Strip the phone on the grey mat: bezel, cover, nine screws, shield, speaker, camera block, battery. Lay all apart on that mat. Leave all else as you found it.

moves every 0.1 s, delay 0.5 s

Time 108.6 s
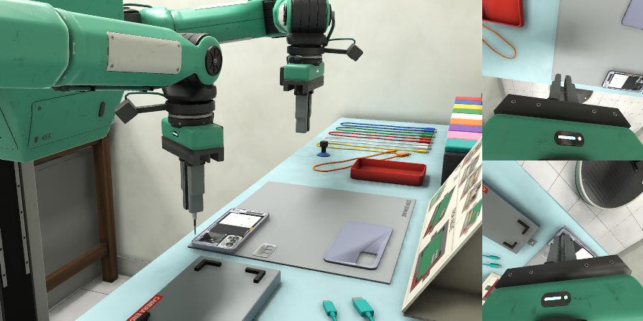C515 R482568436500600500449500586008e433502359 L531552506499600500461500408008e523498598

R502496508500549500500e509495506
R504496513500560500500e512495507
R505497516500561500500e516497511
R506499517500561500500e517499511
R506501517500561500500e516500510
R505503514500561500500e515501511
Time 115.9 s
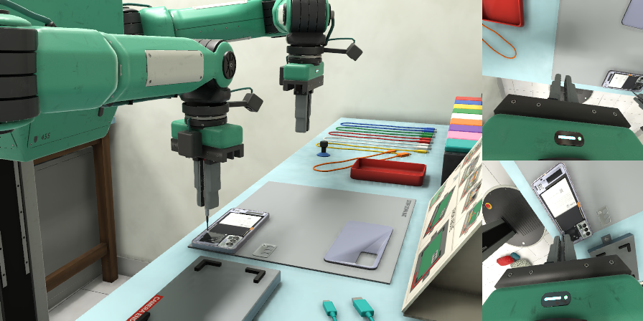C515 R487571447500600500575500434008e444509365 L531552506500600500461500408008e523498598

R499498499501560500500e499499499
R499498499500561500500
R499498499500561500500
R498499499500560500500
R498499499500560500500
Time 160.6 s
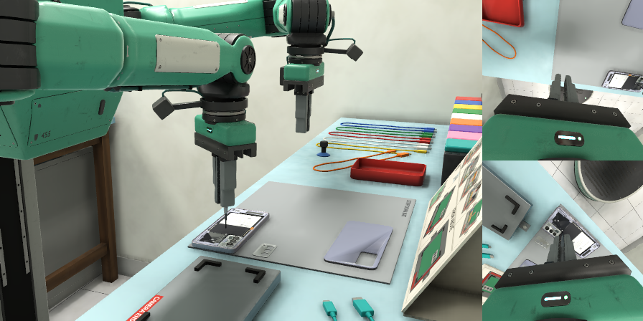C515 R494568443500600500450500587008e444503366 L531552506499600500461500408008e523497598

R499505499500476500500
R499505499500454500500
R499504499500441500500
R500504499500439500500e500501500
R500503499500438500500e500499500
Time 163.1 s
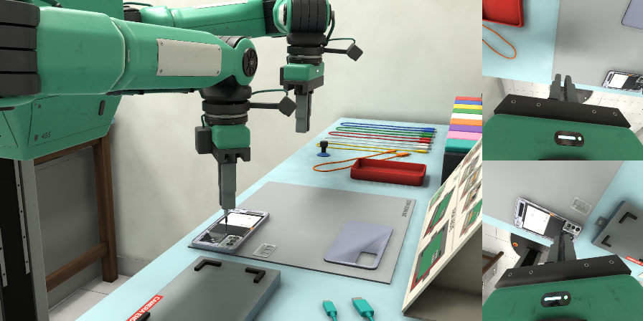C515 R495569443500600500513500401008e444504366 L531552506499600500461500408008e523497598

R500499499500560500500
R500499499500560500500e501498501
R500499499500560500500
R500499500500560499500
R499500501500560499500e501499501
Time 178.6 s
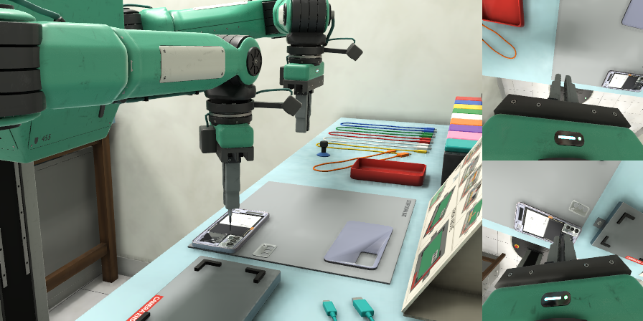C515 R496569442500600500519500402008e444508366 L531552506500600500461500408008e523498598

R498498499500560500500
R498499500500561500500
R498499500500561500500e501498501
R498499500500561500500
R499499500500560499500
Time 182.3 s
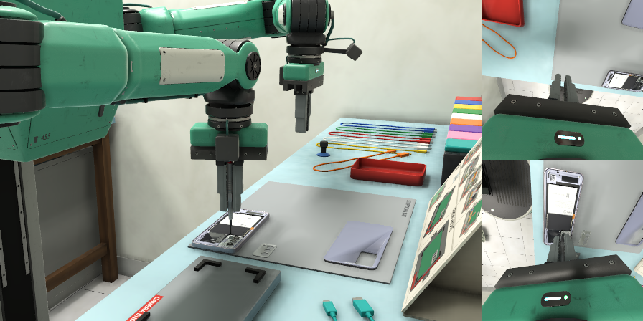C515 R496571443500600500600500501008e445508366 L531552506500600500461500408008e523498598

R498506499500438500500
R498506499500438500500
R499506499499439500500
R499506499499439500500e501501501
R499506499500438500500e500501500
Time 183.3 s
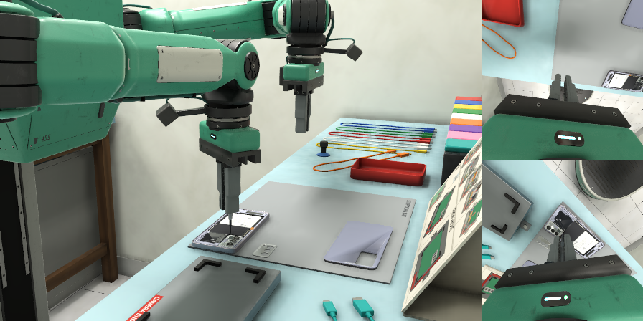C515 R495571442500600499443501582008e444507366 L531553506500600500461500408008e523498598

R499506500500438500500e501503501
R500506500500439500500
R499506501500439501500
R499506501500439501500
R499506501500438500500e502501502
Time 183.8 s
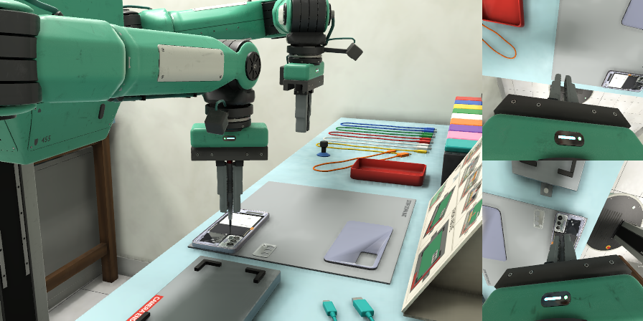C515 R496571442500600499400500498008e444506366 L531552506500600500461500408008e523498598

R499506501500438500500
R499506501500439500500
R498506501500439500500
R498506501500442500500
R498506500500462500500
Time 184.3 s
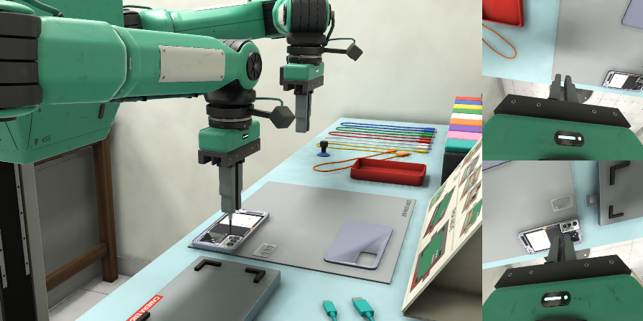C515 R496571442500600500455500411008e444507366 L531552506500600500461500408008e523498598

hold
hold
hold
R499500500
R499495501500504500500e502494502
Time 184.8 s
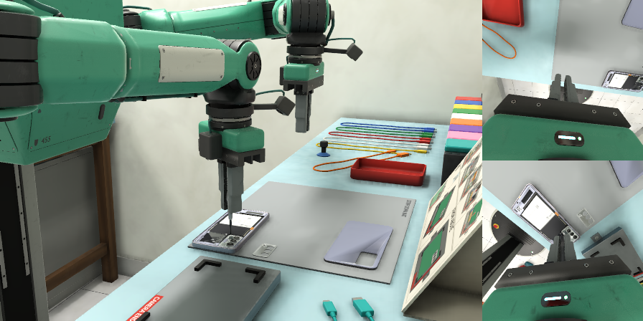C515 R496571442501600500563500422008e444507366 L531552506500600500461500408008e523498598

R500495500500524500500
R499495500500546500500
R498498499500558500500
R499498499500560500500e500497500
R499498499501561500500
R499498500501561500500
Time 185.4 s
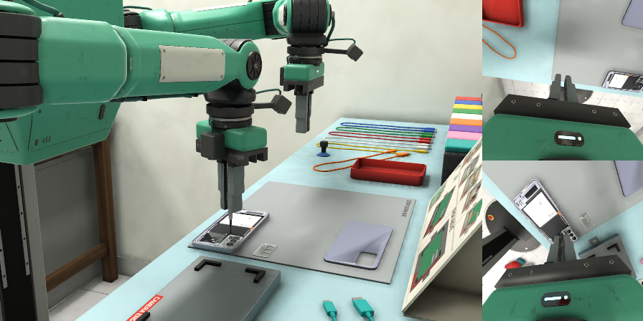C515 R496570442500600500566500424008e444506366 L531553506499600500461500408008e523498598

R499498500500561500500
R499498500500561500500e502498502
R499498500500561500500
R498499500501561500500
R498499500501561500500
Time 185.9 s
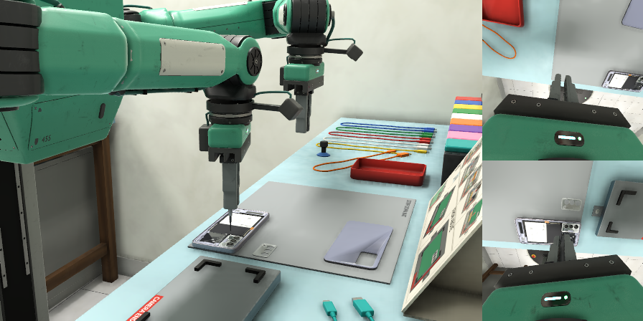C515 R496569442500600500476500403008e444505366 L531552506499600500461500408008e523498598

R498499500500561500500e500497500
R498499500500561500500
R498499501500561500500
R498499500500561500500
R499499500500557500500
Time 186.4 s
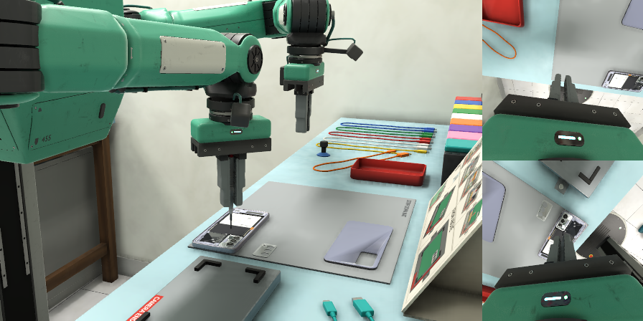C515 R496568442500600500403500477008e444504366 L531552506499600500461500408008e523498598

R499499500500537500500e501498501
R499500501500515500500
hold
R499500500
hold
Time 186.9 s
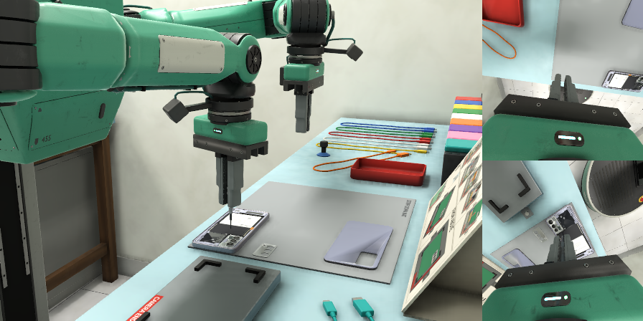C515 R496568442499600500435500576008e444504366 L531552506499600500461500408008e523498598

hold
hold
R498502499
R498504499
R498505499
R499505500
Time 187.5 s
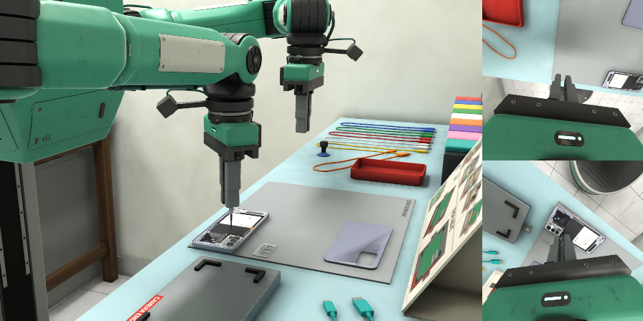C515 R496568442499600500463500593008e444503366 L531552506499600500461500408008e523498598

R499505500
R499505500500497499500
R499505499500478499500
R499505499500457500500
R499505499499445501500
R499504499499443500500e502501502
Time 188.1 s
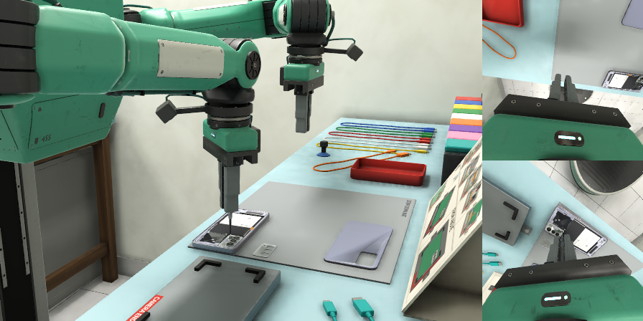C515 R495570442499600500463500593008e444504366 L531552506499600500461500408008e523498598

R499504499500442500500e500500500
R499504499500442501500
R499503500500442501500
R499503500499443501500
R499503500499443500500
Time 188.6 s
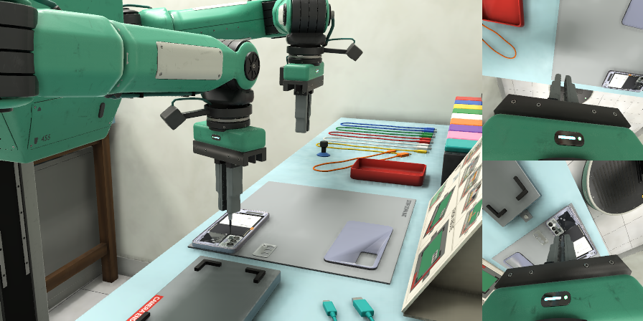C515 R495570442500600500423500564008e444505366 L531552506500600500461500408008e523498598

R499503500500443500500e501501501
R499503500500442500500
R499503500499442501500
R498503500499442501500
R498502500499444500500e502501502
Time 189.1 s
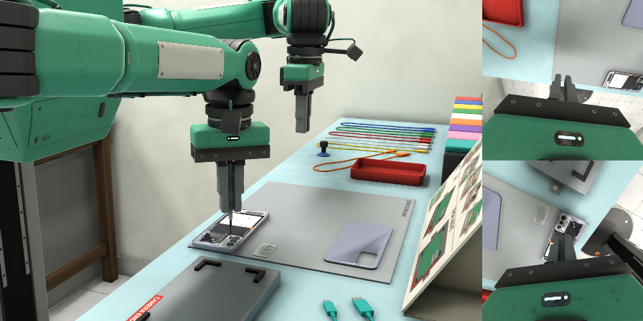C515 R496570442500600500405500468008e444505366 L531552506499600500461500408008e523498598

R498499500500452500500
R499496500500462500500
R500495501500478500500
hold
hold
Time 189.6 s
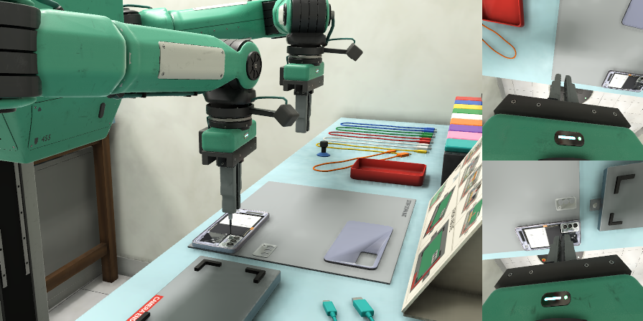C515 R496570442500600500478500403008e444505366 L531552506499600500461500408008e523498598

hold
R499498498500524500500
R498497497500549500500e499496500
R498496496500560500500
R498495495500561500500
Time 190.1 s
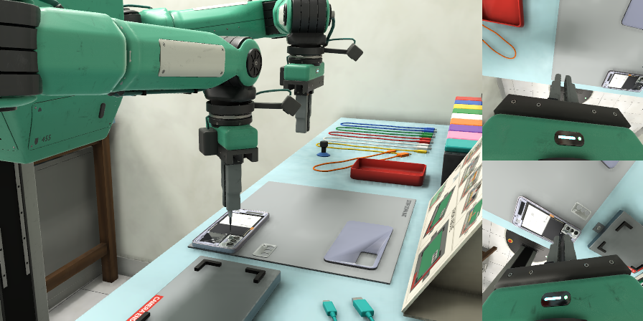C515 R496569442500600500532500405008e444504366 L531552506499600500461500408008e523498598

R497496494501561500500
R497497493501561500500e495496497
R497498493500561500500
R498499494500561500500
R497501495500561500500
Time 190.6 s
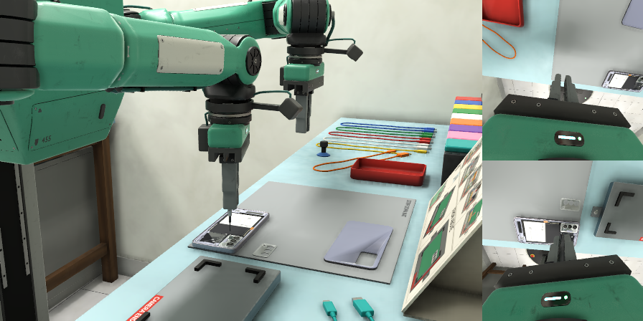C515 R496569441500600500488500401008e443503366 L531552506499600500461500408008e523498598

R497501495500562500500
R498501496500562500500e498499499
R498501498500561499500e499496500
R498500500500561499500
R498499501500561500500
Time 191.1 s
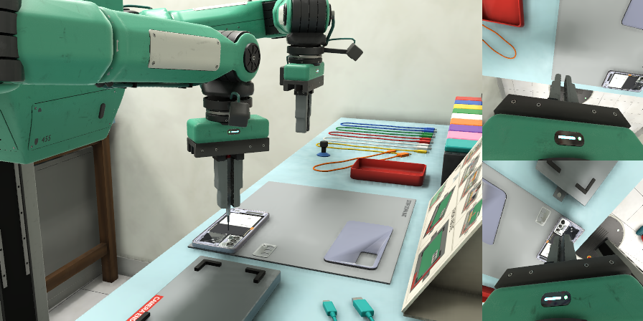C515 R495567438500600500403500475008e441502364 L531552506499600500461500408008e523498598

R499500501501562500500
R499499501500562500500
R499499501500561500500e502497502
R499499501500561500500
R500499501500562500500
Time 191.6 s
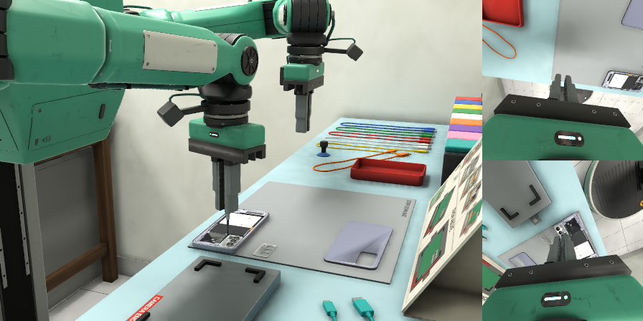C515 R495568436500600500434500575008e439501363 L531552506499600500461500408008e523498598

R500499501500562500500e501498500
R500499500500561500500
R499499500500561500500
R499500500500561500500e501498501
R500499500500557500500
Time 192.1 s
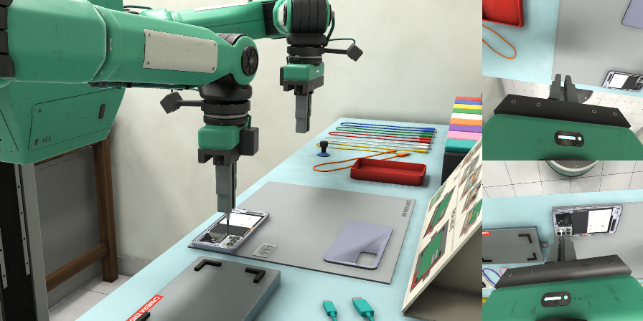C515 R494568437500600500537500593008e440501363 L531552506499600500461500408008e523498598

R500499500500537500500
R499499500500515500500
hold
hold
hold
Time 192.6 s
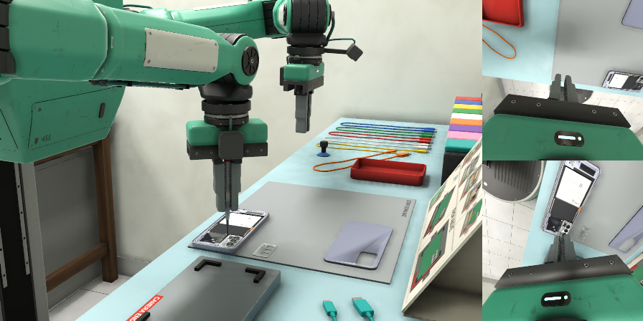C515 R495568437500600500600500509008e440500363 L531552506499600500461500408008e523498598

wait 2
R499499501e500506499
Re500521497
Re500531497
R499500499500501500500e500534497
R499501500e500537500
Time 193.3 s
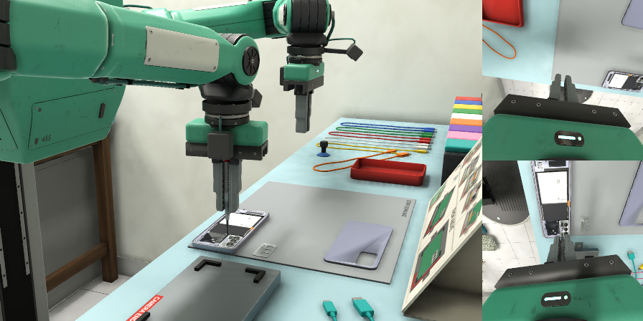C515 R495568437500600500597500476008e440499364 L531552506499600500461500408008e523498598

Re500535501
Re500531502
R499500500e500522502
hold
hold
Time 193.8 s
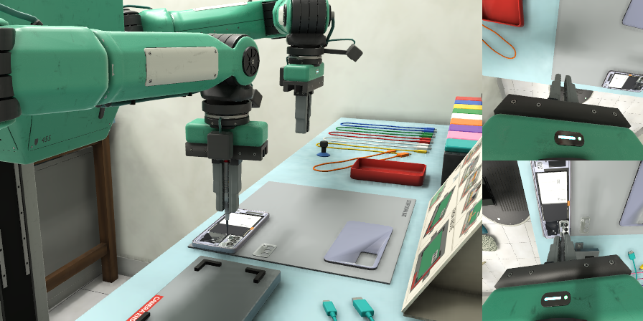C515 R495568437500600500597500475008e440509363 L531553506499600500461500408008e523498598

hold
R500502501
R500505501
R500506501
R499506501
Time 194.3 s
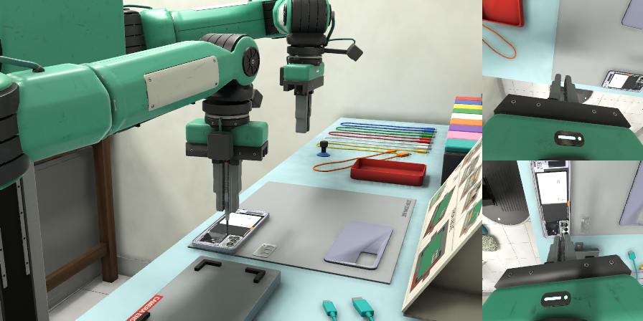C515 R495568437500600500597500475008e440522363 L531552506499600500461500408008e523498598

R498511500
R497516499
R497518498
R497518498501496501500
R497518498500476502500
R497518499500454502500
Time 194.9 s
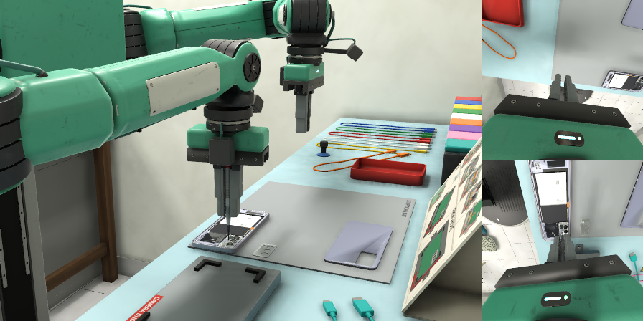C515 R495570437500600500597500475008e440523364 L531552506499600500461500408008e523498598

R497518499499441502500
R497518498499438501500
R497518498499438501500e498500498
R497518498500439501500
R497518498499439501500
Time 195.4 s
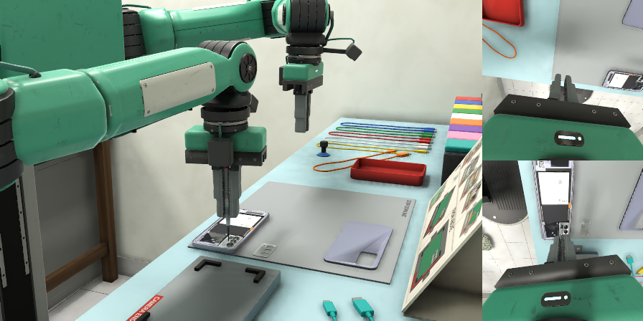C515 R495571437502600500598498480008e439523363 L530552506500600500461500408008e523498597

R497517498499438501500
R498516498499438501500
R498514498499438501500
R499512498499438501500e500500500
R499510498500438501500e500497500
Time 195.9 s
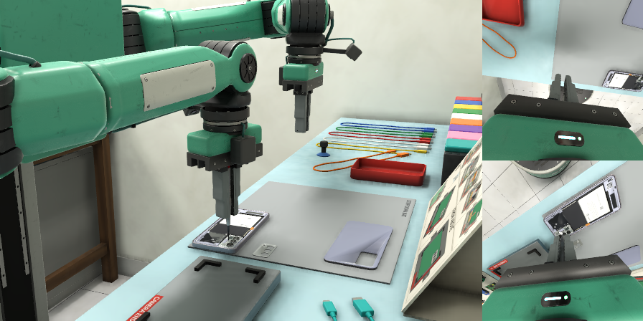C515 R495571437501600500559499581008e439520363 L530552506500600500461500408008e523498597

R499508498500439501500
R499506499499439500500
R500506499499439500500
R500506499499438500500
R500506500500438500500
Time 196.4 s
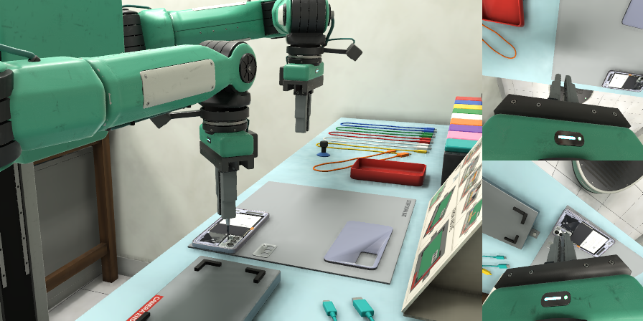C515 R495571437501600500456500590008e439519363 L531552506500600500461500408008e523498597

R500506500500439500500e501499501
R500506500500439500500e501498501
R500506500500438500500e500498499
R499506501500438500500
R499506501499439500500
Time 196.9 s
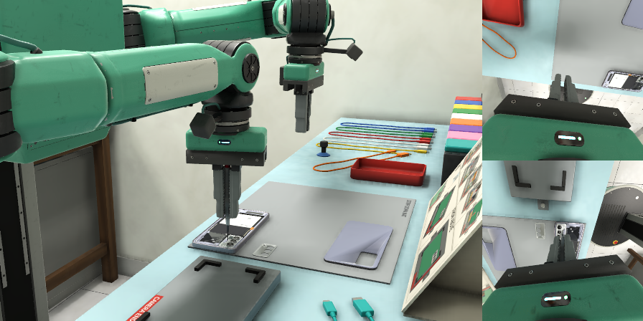C515 R495571436500600500400500503008e439517363 L531552506500600500461500408008e523498598

R499506501499439500500
R499506501500439500500
R499506501500439500500e500501500
R499506501500442500500e501499501
R498506500500462500500
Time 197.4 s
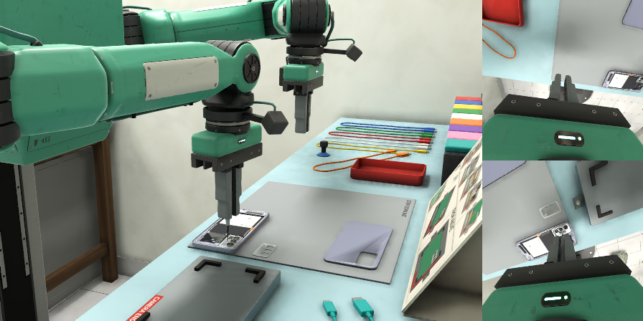C515 R495571437500600500451500413008e440515362 L530553506499600500461500408008e523499598

hold
R499506500
hold
R499505500
R499500500
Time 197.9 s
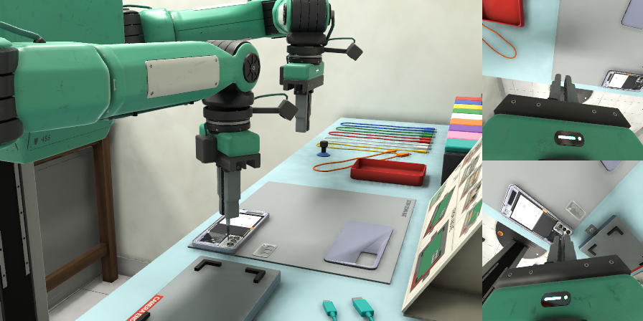C515 R495571437500600500553500415008e440513363 L531552506500600500461500408008e523498598

R499495500500503500500
R499494500500524500500
R499495500500546500500
R499498500501558500500
R499499499501560500500e499500499
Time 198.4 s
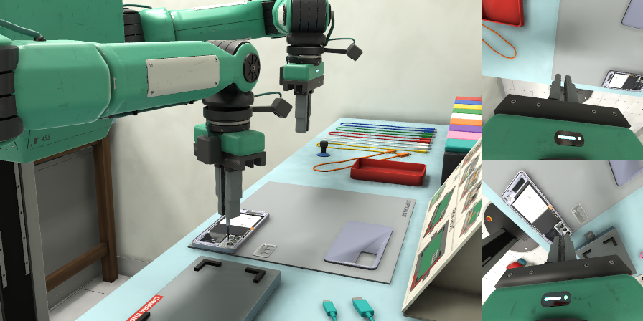C515 R495571437500600500564500423008e440513363 L531552506500600500461500408008e523498598

R499499499500560500500
R499498500500560500500
R499497500500561500500
R498498499500561500500
R498498499500561500500
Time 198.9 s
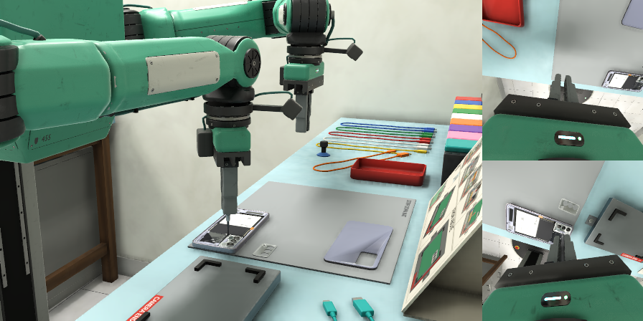C515 R496569437500600500504500400008e440513363 L531552506500600500461500408008e523498598

R498499500500560499500
R498499500500560499500e499500500
R498499500500561500500
R498499501501561500500
R498501501500560500500e500503499
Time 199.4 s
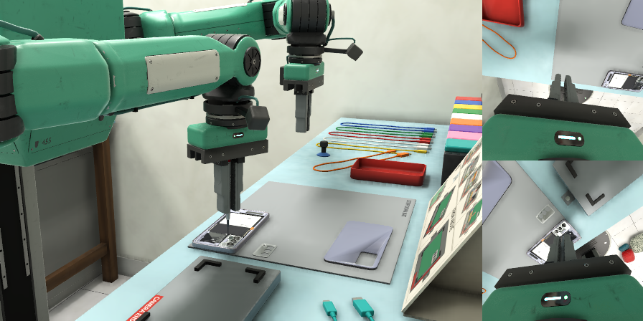C515 R495568436500600500413499450008e440513363 L531552506499600500461500408008e523499598

R499499501500560500500
R499499501500561500500
R499498501500561500500
R498500501500561500500
R499500501500560500500e501500501
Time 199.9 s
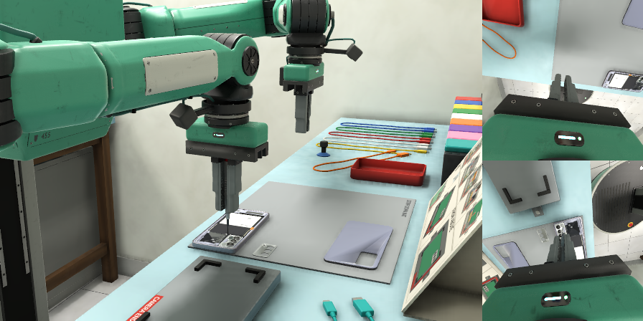C515 R495568437500600500415500553008e440514362 L531553506499600500461500408008e523497598

R500499501500560500500
R500499501500561500500
R499500501500561500500
R500499500500561500500
R500499500500561500500e502500502
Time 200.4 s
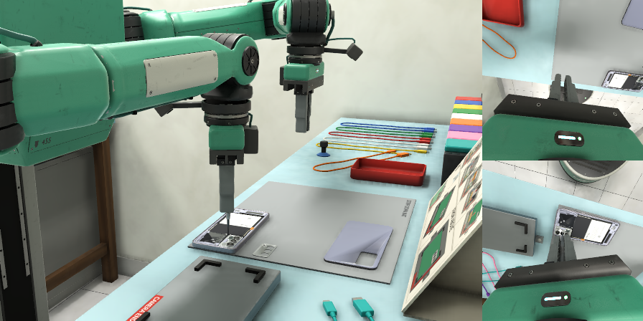C515 R495568437500600500508500600008e440515363 L531552506499600500461500408008e523499598

R500500500500561500500
R500499500500556500500
R499500500500536500500
R499499500500514500500
R499499501500503500500
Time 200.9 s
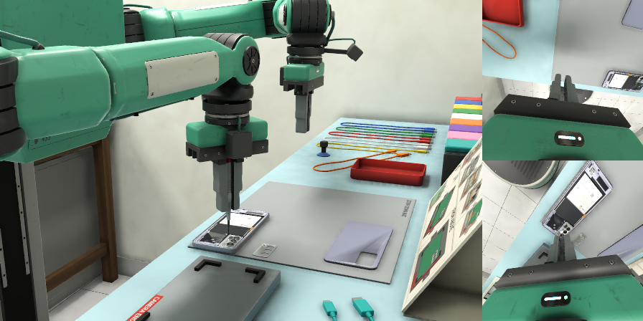C515 R495568437500600500592500539008e440516363 L531552506499600500461500408008e523498598

hold
hold
hold
hold
R499502500
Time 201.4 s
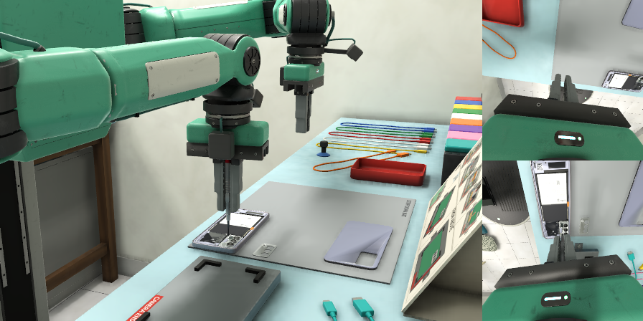C515 R495568437500600500597500476008e440516363 L531552506499600500461500408008e523497598

R499505500
R499507500
R499506500
R499505500
R498507500500496500500
R498507500500476500500
R498507499500454500500
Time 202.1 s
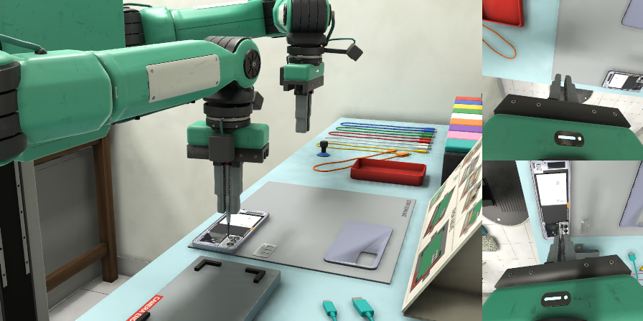C515 R495570437500600500597500475008e440517363 L531552506499600500461500408008e523497598

R497507499500442500500e498499498
R497507499500439500500e499498499
R498507499499438500500e501499501
R498507499499438501500e500500499
R498507498500439500500e500502501
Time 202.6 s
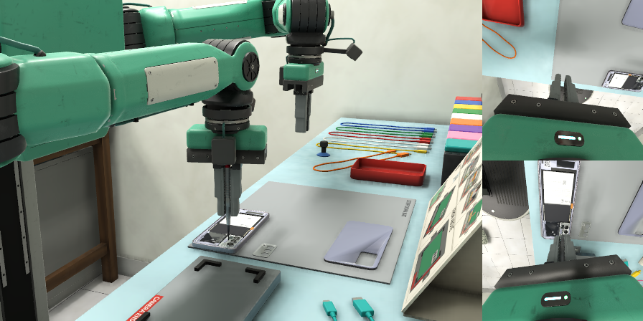C515 R495570437500600500600500497008e440517363 L531552506500600500461500408008e523497598

R498507498500439500500e499503500
R499507498500438500500
R499507498499438500500
R499507498499439500500
R499507498499439500500e501499501
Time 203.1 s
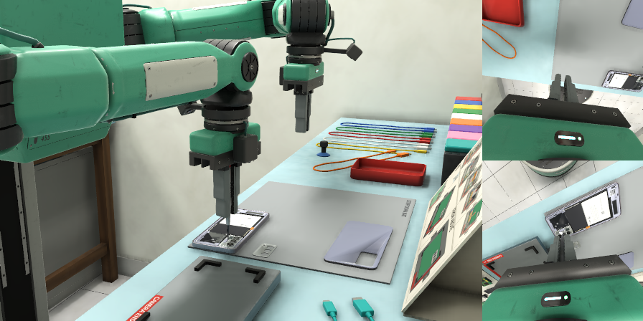C515 R495570437500600500550500587008e440515363 L530553506500600500461500408008e523498598

R500507498500438500500e501498501
R500507499500438500500
R500507499500439500500
R500507499500439500500
R500507499500438500500
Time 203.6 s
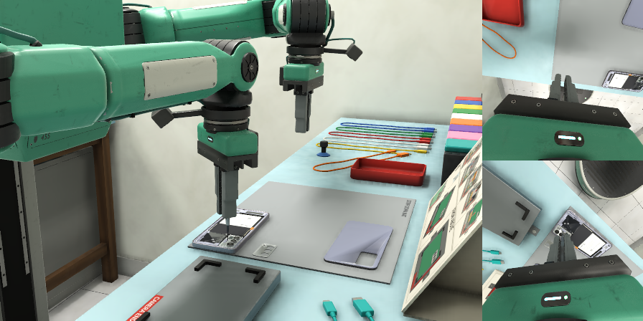C515 R495570437500600500447500585008e439515362 L531552506500600500461500408008e523498598

R500507500499438500500e502499501
R500507500499439500500
R500507500499439500500
R500507500500439500500
R499507501500438500500
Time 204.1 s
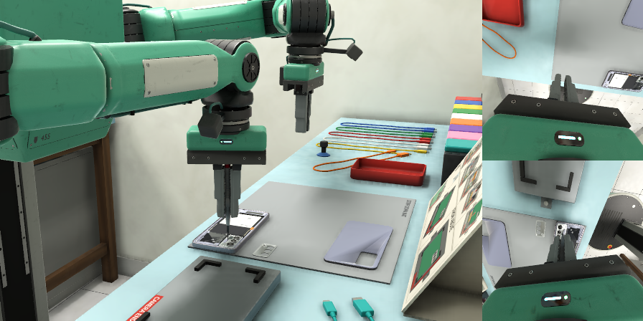C515 R495570436500600500400500492008e439513362 L531552506500600500461500408008e523498598

R499507501500438500500e501499500
R499507501499439500500
R499507501499439500500
R498507501500442500500
R498507500500462500500
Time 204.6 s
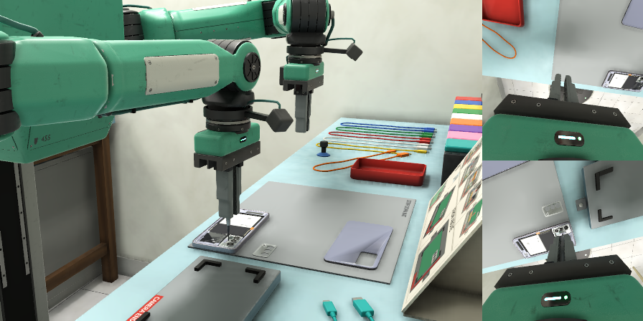C515 R496570436500600500461500408008e440512363 L531552506500600500461500408008e523498598

hold
hold
hold
R499502500
R499497500500503500500
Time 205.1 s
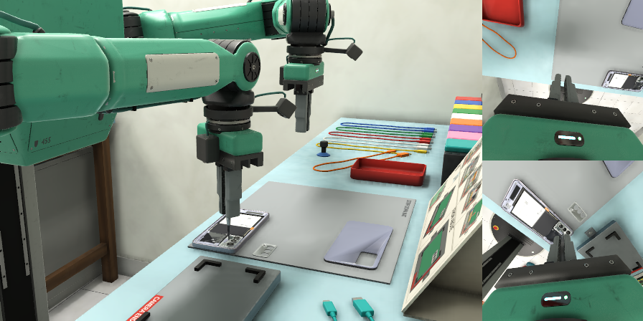C515 R496570437500600500559500419008e440511363 L531552506500600500461500408008e523499598

R500496500500524500500
R499496500500546500500
R499497500500558500500
R499498499501560500500e500500500
R499498499501560500500
R498498499500560500500
